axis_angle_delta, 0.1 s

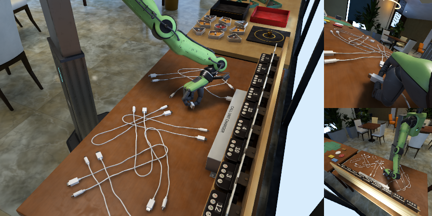R 254 -545 810, -33 -24 -92, -94 19 29, 1, tips 18 34 106, 19 56 107, 7 45 63, -10 43 55. Base. Camera -299 -1208 1536, 40 65 -65, 86 -52 1

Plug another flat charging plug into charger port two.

position: 0.0 0.0 -0.6; rotation: -0.07 -1.00 0.00 1.1; gripper: 0.0; thumb: 0.1 0.5 -0.3; index: 0.1 -0.4 -0.2; middle: 0.0 0.0 0.0; ring: 0.0 0.0 0.0
base: 0.0 0.0 0.0
